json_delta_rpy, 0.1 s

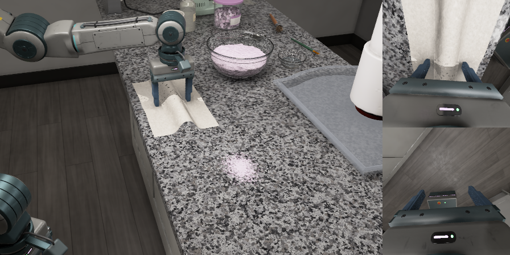R 700 -106 878, 0 0 -100, 0 -100 0, 110. L 758 488 923, 0 0 -100, -82 -58 0, 81. Camera 1080 -415 1528, -23 77 -59, 96 29 2

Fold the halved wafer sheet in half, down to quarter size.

{"left": {"position": {"x": -0.6, "y": 1.1, "z": 0.0}, "grip": 0.64}}
